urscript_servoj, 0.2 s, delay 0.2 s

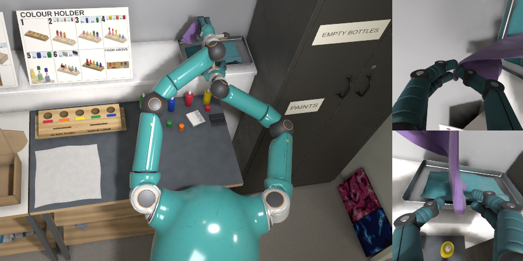R joints 123 41 -56 89 33 -81 139, 736 4 209, 91 9 -41, 20 -95 23, 43, tips 0 -30 146, 12 30 147, -12 30 147. L joints 154 37 -84 53 -128 74 -117, 791 64 376, 92 20 -33, -32 -7 -94, 0, tips 0 6 144, 12 -8 146, -12 -14 146. Torso joints 271. Base. Camera -498 188 1526, 55 -8 -83, 2 -99 11
servoj([2.1467, 0.7137, -0.9849, 1.5473, 0.5675, -1.4138, 2.4303]) # right
rq_move(168) # right
set_thumb([0.000, -0.030, 0.146]) # right
set_index([0.012, 0.030, 0.147]) # right
set_middle([-0.012, 0.030, 0.147]) # right
servoj([2.6793, 0.6392, -1.4692, 0.9278, -2.2298, 1.2881, -2.0356]) # left
rq_move(255) # left
set_thumb([0.000, 0.006, 0.144]) # left
set_index([0.012, -0.008, 0.146]) # left
set_middle([-0.012, -0.014, 0.146]) # left
set_torso([0.271])
set_base([0.000, 0.000, 0.0000])

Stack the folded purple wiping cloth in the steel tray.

servoj([2.1483, 0.7043, -1.0128, 1.4888, 0.5644, -1.3556, 2.4265]) # right
rq_move(167) # right
set_middle([-0.012, 0.029, 0.146]) # right
servoj([2.6820, 0.6387, -1.4684, 0.9252, -2.2289, 1.2885, -2.0384]) # left
set_thumb([0.000, 0.005, 0.144]) # left
set_index([0.012, -0.006, 0.145]) # left
set_torso([0.270])
